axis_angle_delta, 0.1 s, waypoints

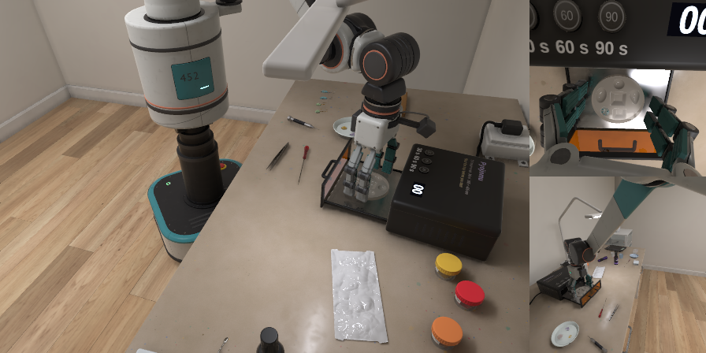R 797 165 785, 0 0 -100, 41 -91 0, 98. Camera 1249 -271 1281, -71 32 -63, 44 90 -4

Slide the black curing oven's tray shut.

position: -0.8 -0.5 3.3; rotation: -0.09 -0.14 -0.99 0.7; gripper: 6.6
